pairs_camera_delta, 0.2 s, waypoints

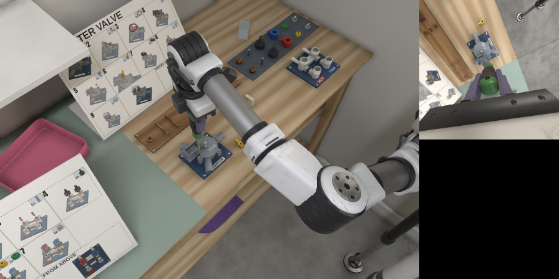R -32 -44 868, 4 53 85, 51 72 -47, 31. Base. Camera 931, 0 -55 -84

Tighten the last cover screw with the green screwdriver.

position x=+1 y=+1 z=-1 rotation rx=-0.1 ry=-16.4 rz=-25.1 grip=-10 | base forward=+0 left=+0 turn_left=+0.0
